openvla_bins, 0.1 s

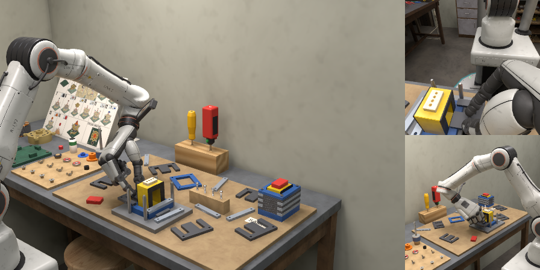R -196 156 1457, 42 91 -8, -73 29 -61, 0, tips 19 53 177, 23 80 179, 9 64 89, -14 61 79, -31 59 72. Base. Camera 1496, -2 -94 -33

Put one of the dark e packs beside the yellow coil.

131 129 125 128 128 128 0 128 128 128 128 128 128 128 128 128 128 128 128 128 128 128 128 128 128
